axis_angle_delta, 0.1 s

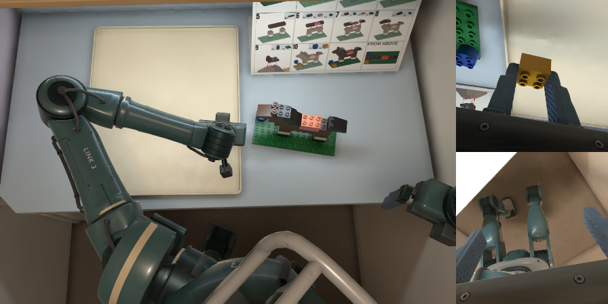R 316 -169 376, 0 0 -100, 0 -100 0, 110. L 406 245 74, 44 16 -88, -36 93 0, 31. Base. Camera 112 84 1028, 24 12 -96, 45 -89 0

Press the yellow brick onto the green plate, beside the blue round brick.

right position: 0.0 0.0 0.0; rotation: 0.91 0.41 -0.02 0.1
left position: 1.3 -5.2 -0.7; rotation: -0.06 -0.05 -1.00 2.3; gripper: 1.9
